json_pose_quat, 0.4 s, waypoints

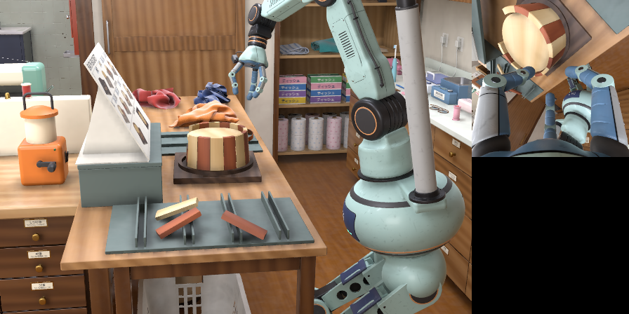R 321 -274 227, 20 37 -91, -95 -17 -28, 56, tips 0 -36 146, 31 17 147, -31 18 146. Base. Camera 374 1690 633, -1 -95 -30, -100 1 0
{"arm": {"position": [0.321, -0.274, 0.227], "rotation": [0.212, -0.763, 0.609, 0.035], "gripper": 0.056, "thumb": [0.000, -0.036, 0.146], "index": [0.031, 0.017, 0.147], "middle": [-0.031, 0.018, 0.146]}, "base": [0.000, 0.000, 0.000]}

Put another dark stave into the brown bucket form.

{"arm": {"position": [0.373, -0.171, 0.227], "rotation": [0.249, -0.877, 0.401, 0.087], "thumb": [0.000, -0.037, 0.146], "index": [0.032, 0.018, 0.147], "middle": [-0.032, 0.018, 0.147]}}
